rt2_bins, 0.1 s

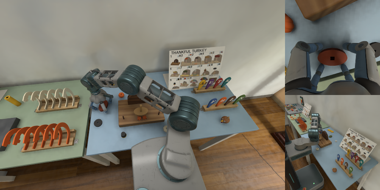R 481 381 18, 0 0 -100, -40 92 0, 88, tips 0 -53 158, 53 0 157, 0 54 157, -53 0 157. Base. Head -7 54. Camera 12 154 744, 58 -8 -81, -13 -99 0

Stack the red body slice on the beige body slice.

0 128 128 128 128 128 128 131 128 128 128 128 128 128 128 128 128 128 128 128 128 128 128 128 128
